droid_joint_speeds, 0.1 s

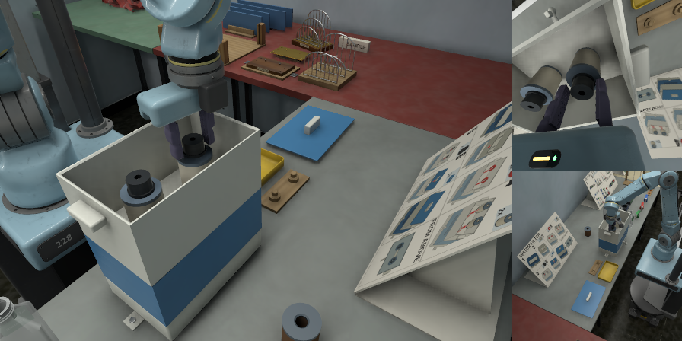R joints 19 14 44 118 -29 61 24, 426 123 235, 0 0 -100, 16 99 0, 41. Torso joints 456. Camera 756 -162 516, -50 60 -63, 78 63 -2

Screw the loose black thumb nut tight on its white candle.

[0.29, -0.03, 0.33, 0.10, -0.03, -0.01, -1.81, 0.42, -0.001]
